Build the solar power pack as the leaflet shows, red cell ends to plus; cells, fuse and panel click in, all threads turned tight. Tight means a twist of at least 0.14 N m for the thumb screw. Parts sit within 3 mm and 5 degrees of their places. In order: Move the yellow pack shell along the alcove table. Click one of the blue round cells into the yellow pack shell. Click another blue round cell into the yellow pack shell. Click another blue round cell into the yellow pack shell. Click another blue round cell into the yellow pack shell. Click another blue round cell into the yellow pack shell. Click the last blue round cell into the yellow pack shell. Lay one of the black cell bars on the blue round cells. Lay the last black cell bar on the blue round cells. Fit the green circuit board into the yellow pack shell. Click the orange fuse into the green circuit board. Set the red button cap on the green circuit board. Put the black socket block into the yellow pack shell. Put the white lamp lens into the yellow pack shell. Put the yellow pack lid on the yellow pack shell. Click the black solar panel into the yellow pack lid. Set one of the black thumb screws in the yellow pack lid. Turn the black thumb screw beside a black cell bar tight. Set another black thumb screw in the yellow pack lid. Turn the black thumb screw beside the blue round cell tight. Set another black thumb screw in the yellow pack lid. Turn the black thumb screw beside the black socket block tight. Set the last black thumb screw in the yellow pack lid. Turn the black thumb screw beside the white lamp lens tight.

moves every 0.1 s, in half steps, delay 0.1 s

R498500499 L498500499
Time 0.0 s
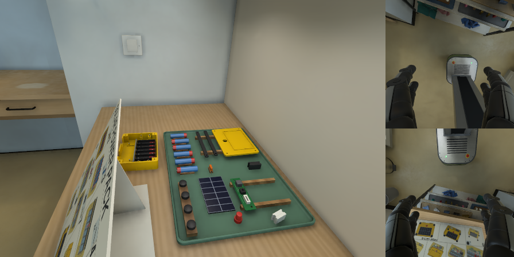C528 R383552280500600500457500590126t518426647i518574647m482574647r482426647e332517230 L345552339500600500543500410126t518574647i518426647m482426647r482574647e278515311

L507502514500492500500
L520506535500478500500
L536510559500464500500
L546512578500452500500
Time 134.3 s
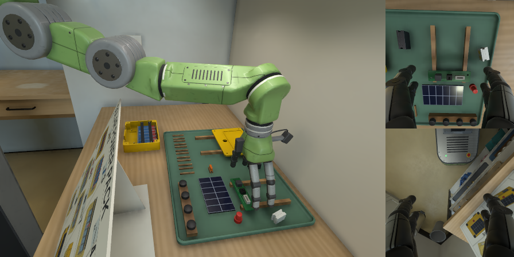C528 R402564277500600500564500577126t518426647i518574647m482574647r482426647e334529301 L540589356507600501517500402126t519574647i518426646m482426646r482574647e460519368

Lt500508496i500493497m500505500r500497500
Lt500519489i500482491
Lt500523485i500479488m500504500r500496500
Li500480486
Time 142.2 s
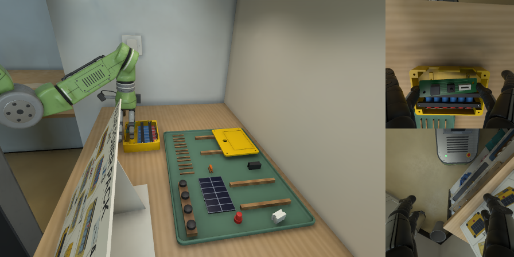C528 R402564277500600500564500577126t518426647i518574647m482574647r482426647e335529301 L443592424493600498480500598126t519598631i518396628m482448647r482562647e390552379

hold
L512494503499500506500
L524488505499500512500
L532486506496500514500
L530488505497500512500
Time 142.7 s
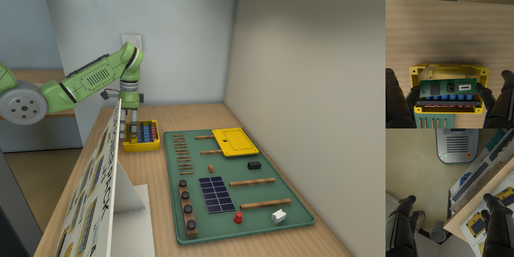C528 R402564277500600500564500577126t518426647i518574647m482574647r482426647e335529301 L445591425489599498480500598126t519598631i518396628m482448647r482562647e393550382

L530494505497500512500
L530500505497500512500
L528504505497502512500
L525506507499500512500
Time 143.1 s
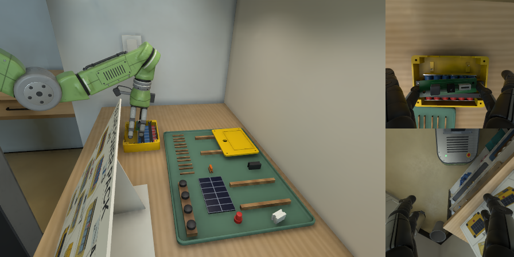C528 R402564277500600500564500577126t518426647i518574647m482574647r482426647e335529301 L452590426479598495480501598126t519598631i518396628m482448647r482562647e402542387

L518508504499500508500
L508510501
L500512500e500504500
L496510500e498502498
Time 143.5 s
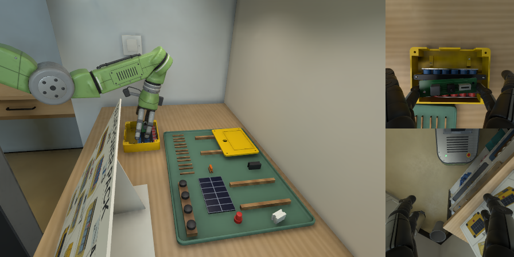C528 R402564277500600500564500577126t518426647i518574647m482574647r482426647e335529301 L456592427473596494480501598126t519598631i518396628m482448647r482562647e408540390

L496506500e498502500
L498502500e498502500
hold
hold
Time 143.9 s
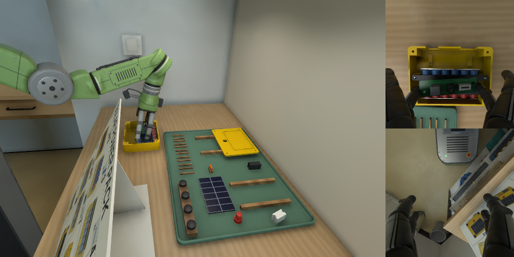C528 R402564277500600500564500577126t518426647i518574647m482574647r482426647e335529301 L456594427474596494480501598126t519598631i518396628m482448647r482562647e408540390

Lm500490500r500506500
Lr500505501
Lm500489500
L498500500m500491500r500504501
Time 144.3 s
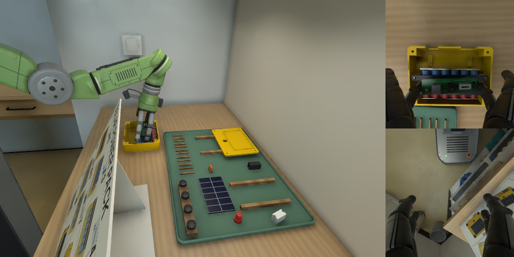C528 R402564277500600500564500577126t518426647i518574647m482574647r482426647e335529301 L456594427474596494480501598126t519598631i518396628m482441647r482567647e408540390

Lm500493500r500506499
Lm500494500r500506498
Lm500497500
Lm500499500r500501498
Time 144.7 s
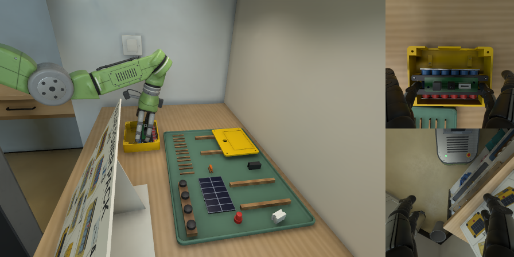C528 R402564277500600500564500577126t518426647i518574647m482574647r482426647e335529301 L456594427473596494480500598126t519598631i518396628m482432647r482572646e407541390

hold
Lr500498499
Lr500494500
Lr500492501
Lr500491503
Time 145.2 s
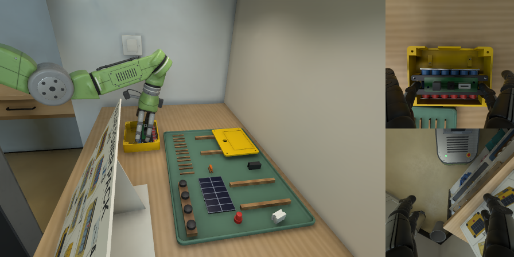C528 R402564277500600500564500577126t518426647i518574647m482574647r482426647e335529301 L456594427473596494480500598126t519598631i518396628m482431647r482568645e407541390

L498490500500500498500r500498502
L496484500503500492500r500500502
L494486499504500480500r500505500e468508482
L492490501505498472500
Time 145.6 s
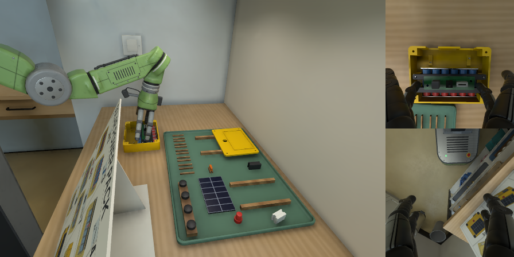C528 R402564277500600500564500577126t518426647i518574647m482574647r482426647e335529301 L456592427477597495480500598126t519598631i518396628m482431647r482565648e406541390

L492492501507498475500r500503499
L494496499504498482500
hold
L498500500500500498500
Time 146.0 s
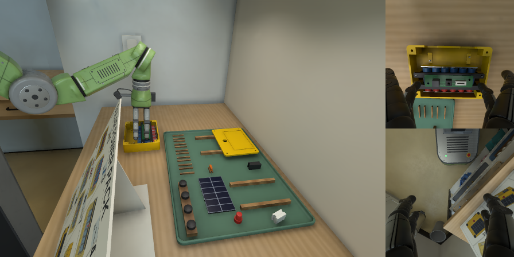C528 R402564277500600500564500577126t518426647i518574647m482574647r482426647e335529301 L455591427493600498479500598126t519598631i518396628m482431647r482569647e398545385

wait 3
L498498500
hold
hold
L498508498
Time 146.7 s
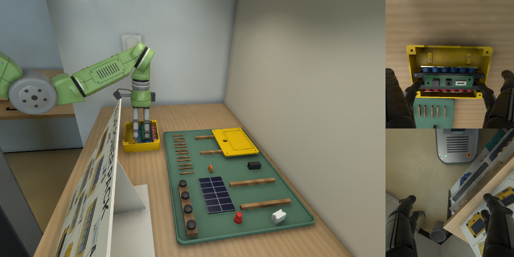C528 R402564277500600500564500577126t518426647i518574647m482574647r482426647e335529301 L455591427493600499479500598126t519598631i518396628m482431647r482569647e398545385

L498514498
L498516498
L500512500
L500506500
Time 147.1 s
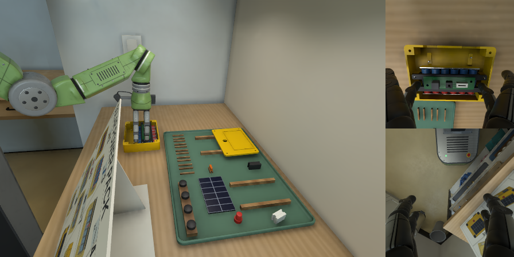C528 R402564277500600500564500577126t518426647i518574647m482574647r482426647e335529301 L455594427493600499479500598126t519598631i518396628m482431647r482569647e398546385

hold
hold
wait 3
Lm500510501r500490501
hold
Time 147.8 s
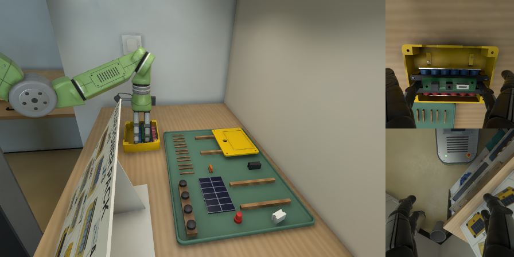C528 R402564277500600500564500577126t518426647i518574647m482574647r482426647e335529301 L455595427493600499479500598126t519598631i518396628m482432647r482569647e398547385

Lm500509501r500490501
Lm500510500r500489500
Lm500512501r500487501
hold
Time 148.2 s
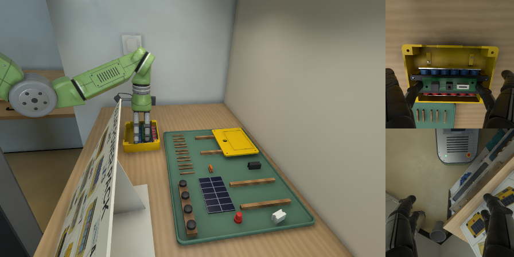C528 R402564277500600500564500577126t518426647i518574647m482574647r482426647e335529301 L455595427493600499479500598126t519598631i518396628m482438647r482562647e398547385

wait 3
L498494500
L498490500
L494484499
L488482499
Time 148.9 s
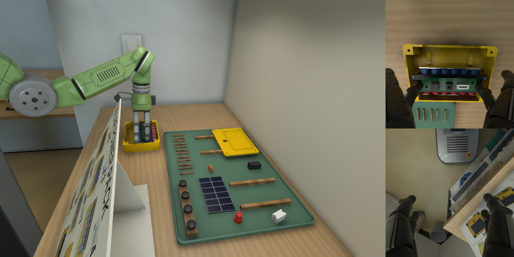C528 R402564277500600500564500577126t518426647i518574647m482574647r482426647e335529301 L455594427493600499479500598126t519598631i518396628m482438647r482561647e398546385

L478488496
L467496492
L459500491
L459500491
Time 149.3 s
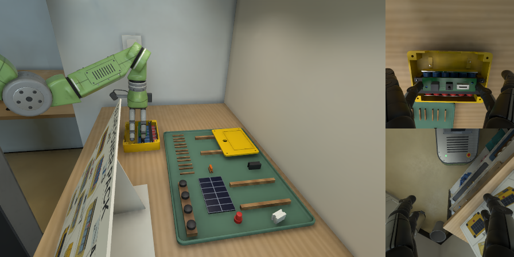C528 R402564277500600500564500577126t518426647i518574647m482574647r482426647e335529301 L451592426493600499479500598126t519598631i518396628m482438647r482561647e395545383

L466500494
L474500495
L484500496
L490500499
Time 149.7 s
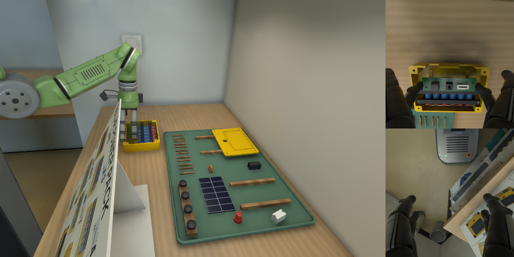C528 R402564277500600500564500577126t518426647i518574647m482574647r482426647e335529301 L445592425494600499479500598126t519598631i518396628m482438647r482561647e390545379

L494500501
hold
hold
hold
hold
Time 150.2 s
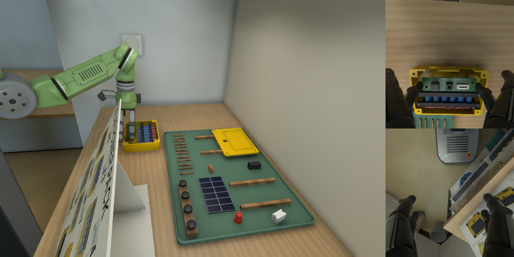C528 R402564277500600500564500577126t518426647i518574647m482574647r482426647e335529301 L443592425493600499479500598126t519598631i518396628m482438647r482561647e389545378

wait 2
L500510500499500506500
L500520498499500512500
L500524498499500510500
L500526500
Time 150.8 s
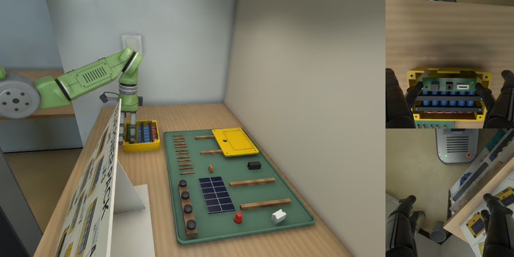C528 R402564277500600500564500577126t518426647i518574647m482574647r482426647e335529301 L443595424488599498479499598126t519598631i518396628m482438647r482561647e390545379

L498522500
L498514500500500500500
L498506500
hold
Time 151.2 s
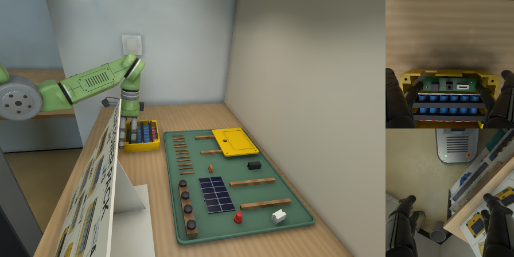C528 R402564277500600500564500577126t518426647i518574647m482574647r482426647e335529301 L443599425487599498479499598126t519598631i518396628m482438647r482561647e391547380

hold
Lm500494500r500506500
hold
hold
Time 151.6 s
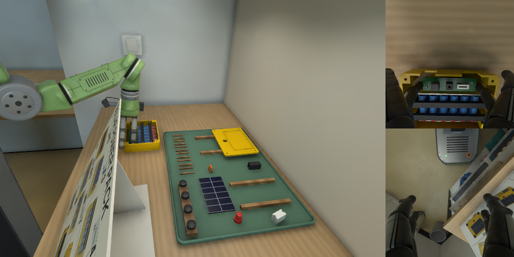C528 R402564277500600500564500577126t518426647i518574647m482574647r482426647e335529301 L443599425487599497479500598126t519598631i518396628m482436647r482564647e391547380

Lm500494500r500504500
Lm500495500r500501500
Lm500497500r500499500
Lm500502500
Lm500504500
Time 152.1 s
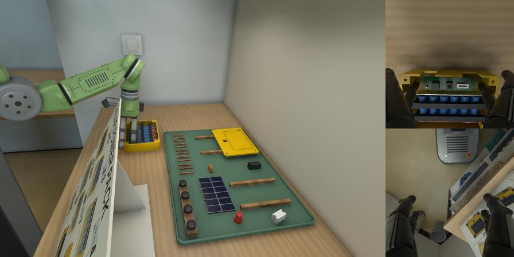C528 R402564277500600500564500577126t518426647i518574647m482574647r482426647e335529301 L443599424487599498479499598126t519598631i518396628m482429647r482567647e391547380

Lm500502499r500499500
Lm500502499
Lm500504499
Lm500502500
L500498500m500501501
L500488500
L498476500m500500501
L498464500
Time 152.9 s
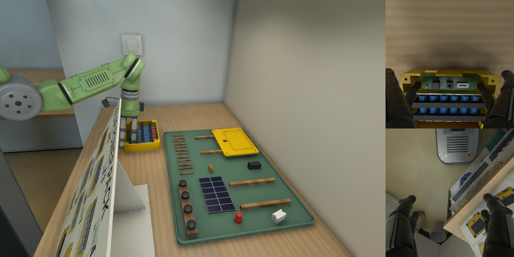C528 R402564277500600500564500577126t518426647i518574647m482574647r482426647e335529301 L443598424487599498479499598126t519598631i518396628m482433646r482566647e391547380

L498456500r500501500
L498460500
L498470502
L498482502
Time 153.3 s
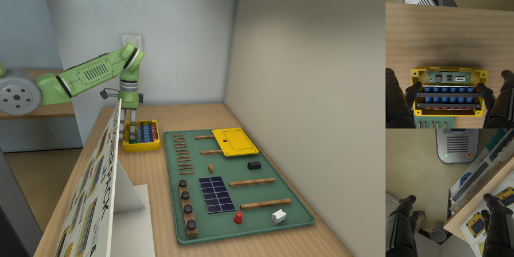C528 R402564277500600500564500577126t518426647i518574647m482574647r482426647e335529301 L443590424487599498479499598126t519598631i518396628m482433647r482567647e391543380

L498490500
Le502482502
Lm500499500
L500498500
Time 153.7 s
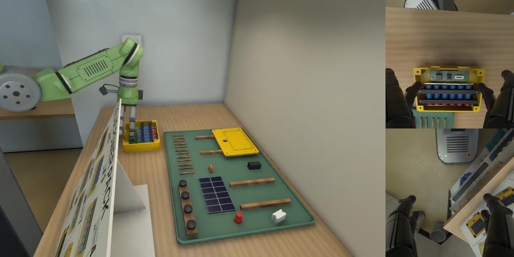C528 R402564277500600500564500577126t518426647i518574647m482574647r482426647e335529301 L443588425487599498479499598126t519598631i518396628m482433647r482567646e391541380

hold
Lm500507500r500492500
Lm500517503r500480503
Lm500523503r500477503
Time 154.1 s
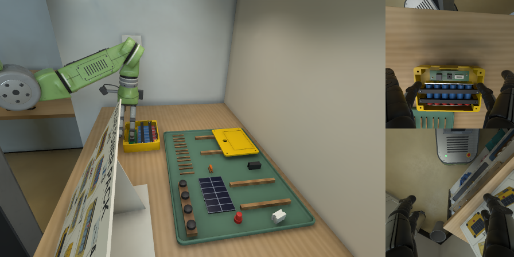C528 R402564277500600500564500577126t518426647i518574647m482574647r482426647e335529301 L443588425487599498479499598126t519598631i518396628m482436647r482563647e391540380

Lm500523502r500477502
Lm500523500r500477500
Lm500523498r500478498
Lm500521498r500480498
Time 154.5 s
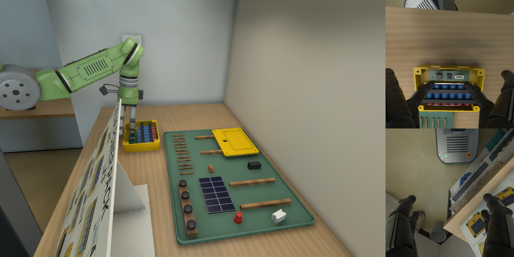C528 R402564277500600500564500577126t518426647i518574647m482574647r482426647e335529301 L443588425487599498479499598126t519598631i518396628m482464649r482535649e391540380

Lm500517498r500485498
hold
Lm500505499
hold
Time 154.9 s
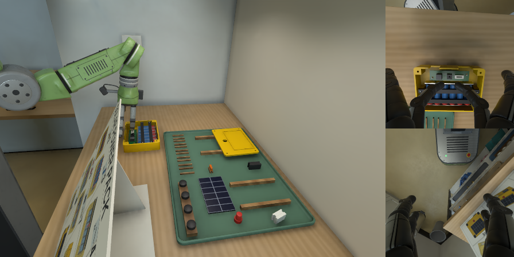C528 R402564277500600500564500577126t518426647i518574647m482574647r482426647e335529301 L443588425487599498479499598126t519598631i518396628m482483647r482518647e391540380

hold
L525494497500514500500
L555492494500532498500
L584488489500546496500
L598486485498554496500
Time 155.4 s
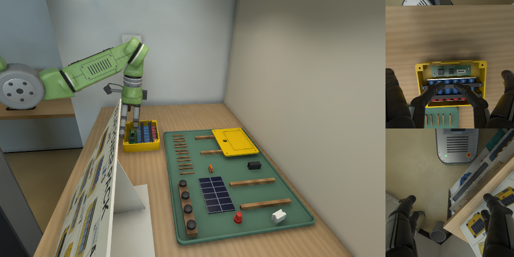C528 R402564277500600500564500577126t518426647i518574647m482574647r482426647e335529301 L449587424487599499490499599126t519598631i518396628m482483647r482517647e395540382

L605486480499560494500
L606490472499562494500
L603492463499562494500
L599494457499562494500
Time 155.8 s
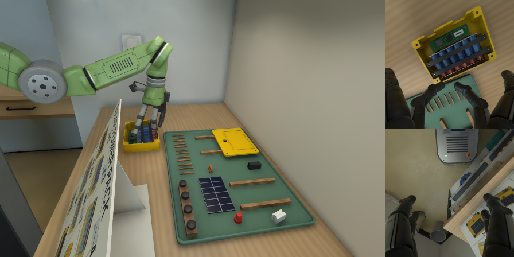C528 R402564277500600500564500577126t518426647i518574647m482574647r482426647e335529301 L471585420490599503531500595126t519598631i518396628m482483647r482517647e408538387

L596496450497562494500
L595500446497564494500
L589502440495564493500
L586506433495562493500
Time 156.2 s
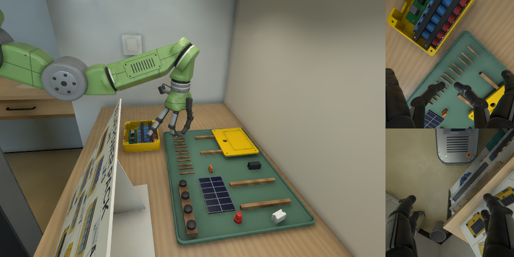C528 R402564277500600500564500577126t518426647i518574647m482574647r482426647e335529301 L489585411493600505566501575126t519598631i518396628m482483647r482517647e422535388

L581508427495560493500
L573510426497558494500
L557510436496550496500
L544508449496538496500
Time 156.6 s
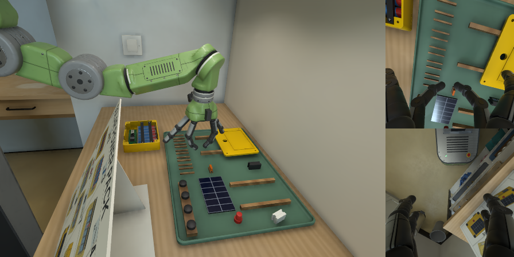C528 R402564277500600500564500577126t518426647i518574647m482574647r482426647e335529301 L508587397497600504592501539126t519598631i518396628m482483647r482517647e435533384

L528504467496524496500
L514502481498514498500
L503500492
hold
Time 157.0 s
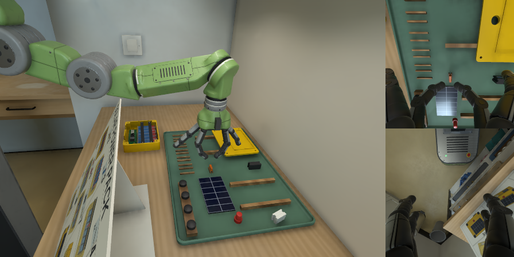C528 R402564277500600500564500577126t518426647i518574647m482574647r482426647e334529301 L517589387499600502599501514126t519598631i518396628m482483647r482517647e440531382

L498498500
hold
hold
Le496486502
hold
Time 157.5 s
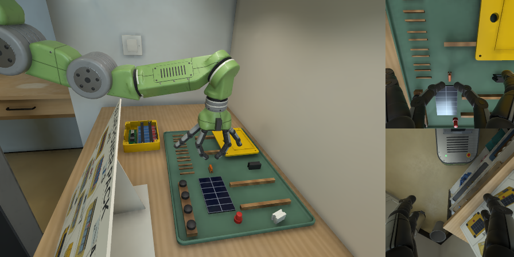C528 R402564277500600500564500577126t518426647i518574647m482574647r482426647e335529301 L517589387499600502599500514126t519598631i518396628m482483647r482517647e441531382

hold
hold
hold
L498510500
L498522500500496498500
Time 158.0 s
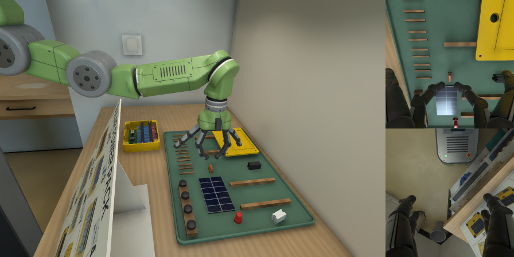C528 R402564277500600500564500577126t518426647i518574647m482574647r482426647e335529301 L517589387499600502599500514126t519598631i518396628m482483647r482517647e440530382

L496532498
L496534500500496500500
L498528500
L498518500
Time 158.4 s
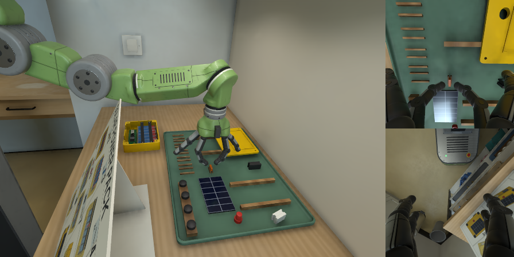C528 R402564277500600500564500577126t518426647i518574647m482574647r482426647e335529301 L517595386499600502599500516126t519598631i518396628m482483647r482517647e440533382

L496508500
L496502500
hold
hold
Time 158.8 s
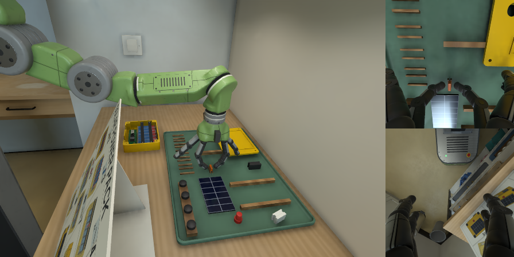C528 R402564277500600500564500577126t518426647i518574647m482574647r482426647e335529301 L517598386499600502599500517126t519598631i518396628m482483647r482517647e440533382

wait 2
Lt500489509m500519492r500481492
Lt500498502m500520491r500480491
Lt500502498m500519491r500481491
Lt500508494m500519490r500481490
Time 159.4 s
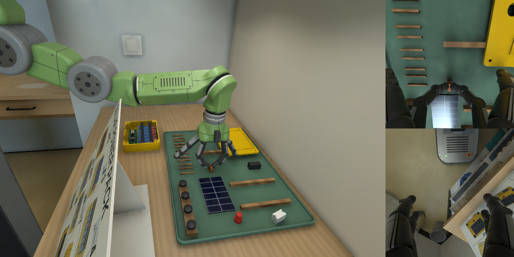C528 R402564277500600500564500577126t518426647i518574647m482574647r482426647e335529301 L517598387499600502599500517126t519593636i518396628m482491644r482509644e440533382

Lt500505496
Lt500501499m500519490r500481490
Lt500501499
Lt500503499
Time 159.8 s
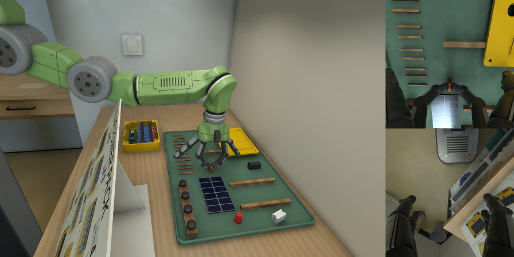C528 R402564277500600500564500577126t518426647i518574647m482574647r482426647e335529301 L517598387499600502599500517126t519599631i518396628m482492644r482508644e440533382

hold
hold
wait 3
L498496500
hold
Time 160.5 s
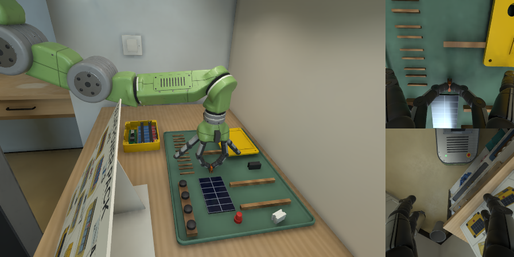C528 R402564277500600500564500577126t518426647i518574647m482574647r482426647e335529301 L517598387499600502599500517126t519602629i518396628m482492644r482508644e440533382

hold
L496498500
hold
L496496500
L498482500
L498468500
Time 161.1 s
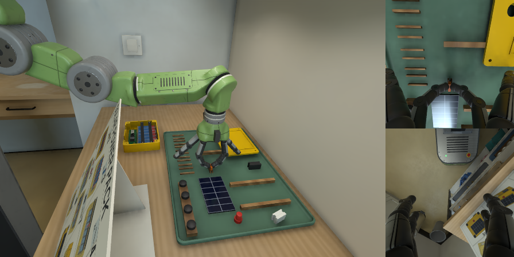C528 R402564277500600500564500577126t518426647i518574647m482574647r482426647e335529301 L517598386500600502599500517126t519602629i518396628m482492644r482508644e440533382

L496454504
L489448511
L471456539
L450474569
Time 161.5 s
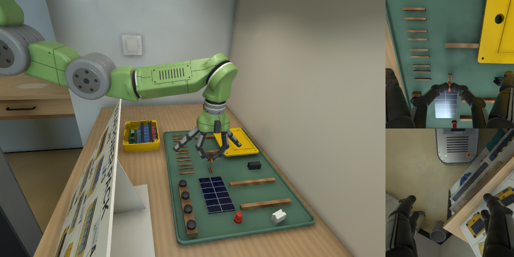C528 R402564277500600500564500577126t518426647i518574647m482574647r482426647e335529301 L516589387500600502599500517126t519602629i518396628m482492644r482508644e439531382

L438484586500498500500
L432486589
L424490586
L418492581
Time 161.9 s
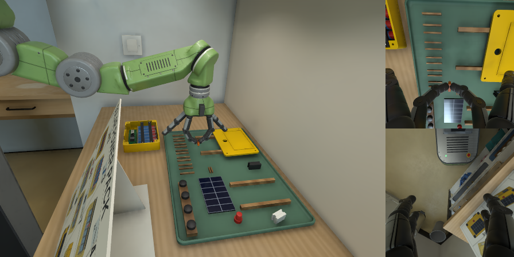C528 R402564277500600500564500577126t518426647i518574647m482574647r482426647e335529301 L507585401501600502598499518126t519602629i518396628m482492644r482508644e429533388

L415496577500498502500
L411498573
L406502566
L403504562502498502500
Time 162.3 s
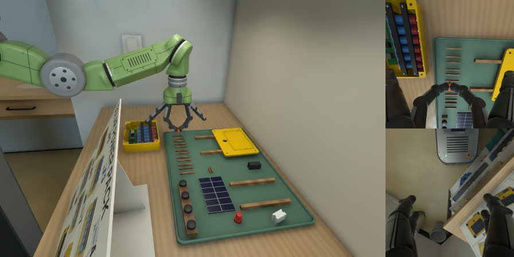C528 R402564277500600500564500577126t518426647i518574647m482574647r482426647e335529301 L488584420501600501598499519126t519602629i518396628m482492644r482508644e417534390

L397506555
L394508549
L391514538500498502500
L394518530
